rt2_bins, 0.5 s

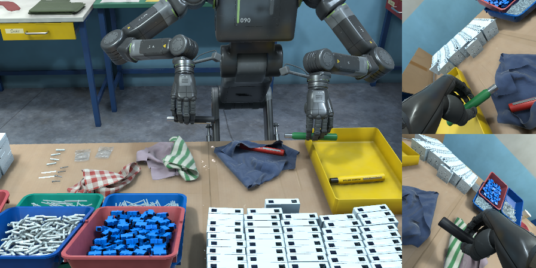R 412 -241 141, 8 1 -100, 100 -1 8, 19, tips 15 27 125, 21 60 125, 4 60 126, -13 59 122, -28 57 109. L 465 124 108, 0 -1 -100, -99 10 0, 17, tips 16 -30 124, 21 -62 125, 4 -61 126, -13 -60 122, -28 -57 109. Base. Camera 1562 -225 808, -85 1 -53, 2 100 -1

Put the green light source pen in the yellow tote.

0 128 128 128 128 128 128 245 128 128 128 128 128 128 128 128 128 128 128 128 128 128 128 145 186 120 128 128 138 249 128 128 128 128 128 128 128 128 128 128 128 128 128 128 128 128 128 128
